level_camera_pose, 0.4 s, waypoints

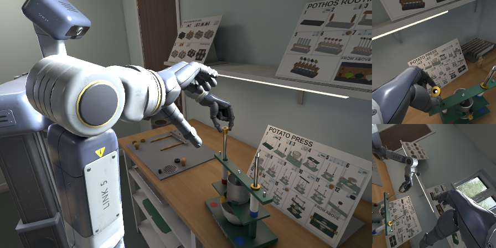R 15 136 400, 57 71 41, 13 -58 80, 96, tips 15 -12 123, 21 106 124, 4 106 125, -13 107 122, -28 104 102. L 122 328 775, 15 92 -37, -94 2 -33, 10, tips 15 -29 124, 16 -65 125, 7 -45 63, -10 -43 56, -22 -42 51. Base. Camera 675, -2 37 93, 100 6 0
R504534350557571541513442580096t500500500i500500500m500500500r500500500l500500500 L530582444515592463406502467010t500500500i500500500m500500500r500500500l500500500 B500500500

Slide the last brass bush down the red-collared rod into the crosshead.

R504534350557571540515443581096 L531582443514592464406501467000t501485496i502514496l501500500
